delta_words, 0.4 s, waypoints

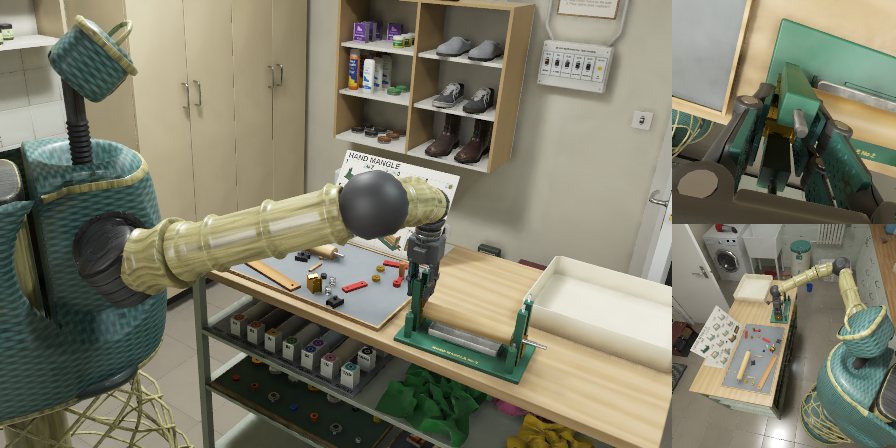R 248 784 1348, -1 100 1, 86 1 -51, 29. Base. Camera 908, 2 41 91, 100 -4 0

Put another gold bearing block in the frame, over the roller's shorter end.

R down 1 away 1 open 11
